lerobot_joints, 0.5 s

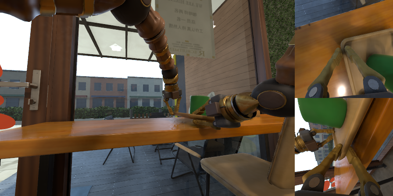R joints 136 -11 23 101 147 -41 -72, 572 92 30, 64 72 -28, -28 -12 -95, 10. L joints 131 -12 -13 61 16 -47 38, 678 216 46, 42 8 -91, 62 -76 22, 8. Torso joints 291. Camera 162 47 75, 84 54 8, 54 -84 -1
{"right_j1.pos": 135.8, "right_j2.pos": -11.4, "right_j3.pos": 22.5, "right_j4.pos": 101.1, "right_j5.pos": 146.8, "right_j6.pos": -40.7, "right_j7.pos": -71.9, "right_grip.pos": 10, "left_j1.pos": 131.3, "left_j2.pos": -11.8, "left_j3.pos": -13.1, "left_j4.pos": 60.7, "left_j5.pos": 15.6, "left_j6.pos": -46.8, "left_j7.pos": 37.5, "left_grip.pos": 8, "t1.pos": 290.7}

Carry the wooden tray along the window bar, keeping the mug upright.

{"right_j1.pos": 138.2, "right_j2.pos": -13.6, "right_j3.pos": 22.3, "right_j4.pos": 102.4, "right_j5.pos": 151.8, "right_j6.pos": -40.9, "right_j7.pos": -81.6, "right_grip.pos": 0, "left_j1.pos": 135.1, "left_j2.pos": -8.3, "left_j3.pos": -9.4, "left_j4.pos": 67.8, "left_j5.pos": 18.3, "left_j6.pos": -39.0, "left_j7.pos": 33.8, "left_grip.pos": 0, "t1.pos": 291.4}
